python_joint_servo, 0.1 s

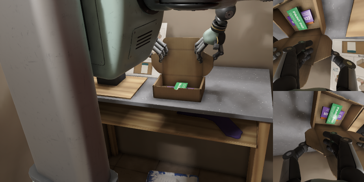R joints 82 18 -94 61 -61 7 14, 677 -35 167, 12 36 -93, -51 82 25, 35, tips 0 -31 145, 23 21 147, 0 21 147, -23 31 147. L joints 94 45 -117 102 -39 -15 47, 623 183 165, 42 -23 -88, 12 97 -20, 39, tips 0 34 145, 23 -24 146, 0 -22 146, -23 -30 147. Torso joints 838. Base. Camera -403 -446 594, 71 54 -45, 56 -82 -9
right.servo_j([1.433, 0.307, -1.636, 1.062, -1.068, 0.121, 0.241])
right.gripper.move(0.035)
right.move_thumb(0.000, -0.031, 0.145)
right.move_index(0.023, 0.021, 0.147)
right.move_middle(0.000, 0.021, 0.147)
right.move_ring(-0.023, 0.031, 0.147)
left.servo_j([1.636, 0.791, -2.038, 1.781, -0.686, -0.260, 0.828])
left.gripper.move(0.039)
left.move_thumb(0.000, 0.034, 0.145)
left.move_index(0.023, -0.024, 0.146)
left.move_middle(0.000, -0.022, 0.146)
left.move_ring(-0.023, -0.030, 0.147)
torso.move(0.838)
base.move(0.000, 0.000, 0.000)

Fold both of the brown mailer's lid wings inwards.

right.servo_j([1.425, 0.293, -1.613, 1.071, -1.101, 0.083, 0.411])
right.gripper.move(0.030)
right.move_index(0.023, 0.016, 0.147)
right.move_middle(0.000, 0.016, 0.147)
right.move_ring(-0.023, 0.030, 0.146)
left.servo_j([1.612, 0.789, -2.019, 1.832, -0.690, -0.371, 0.980])
left.gripper.move(0.034)
left.move_index(0.023, -0.020, 0.146)
left.move_middle(0.000, -0.017, 0.146)
